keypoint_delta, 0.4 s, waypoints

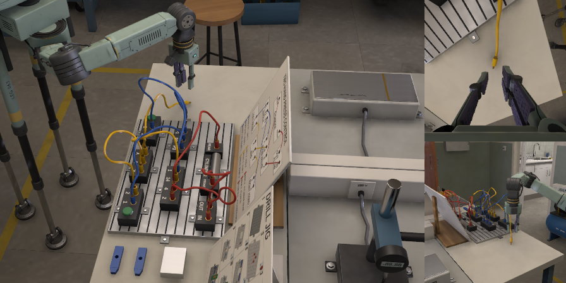R -105 1103 1482, 1 100 2, -81 -1 58, 28. Base. Camera 1199, -1 68 73, 100 2 0

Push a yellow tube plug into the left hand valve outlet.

R489557485484499490501499496 B500500500
